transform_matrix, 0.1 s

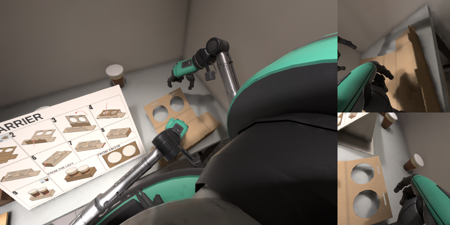R 401 -354 136, 6 -7 -100, 68 73 -1, 47, tips 15 4 123, 15 89 124, 6 43 74, -10 40 66, -21 39 59. L 254 -223 43, 23 3 -97, -35 94 -5, 51, tips 15 -2 125, 15 -92 125, 6 -43 75, -10 -40 66, -21 -39 59. Base. Head -36 54. Camera 79 -43 593, 44 -34 -83, -59 -81 3
right matrix: -0.732 0.678 0.063 0.401 0.674 0.735 -0.073 -0.354 -0.096 -0.011 -0.995 0.136; gripper: 0.047; thumb: 0.015 0.004 0.123; index: 0.015 0.089 0.124; middle: 0.006 0.043 0.074; ring: -0.010 0.040 0.066; little: -0.021 0.039 0.059
left matrix: -0.910 -0.348 0.226 0.254 -0.351 0.936 0.031 -0.223 -0.222 -0.051 -0.974 0.043; gripper: 0.051; thumb: 0.015 -0.002 0.125; index: 0.015 -0.092 0.125; middle: 0.006 -0.043 0.075; ring: -0.010 -0.040 0.066; little: -0.021 -0.039 0.059
base: 0.000 0.000 0.000
head: -0.628 0.943

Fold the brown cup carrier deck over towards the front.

right matrix: -0.621 0.784 0.006 0.416 0.783 0.621 -0.051 -0.364 -0.044 -0.027 -0.999 0.126; ring: -0.010 0.040 0.065
left matrix: -0.872 -0.473 0.128 0.253 -0.475 0.880 0.013 -0.206 -0.119 -0.049 -0.992 0.045; thumb: 0.014 -0.002 0.125; little: -0.021 -0.039 0.060
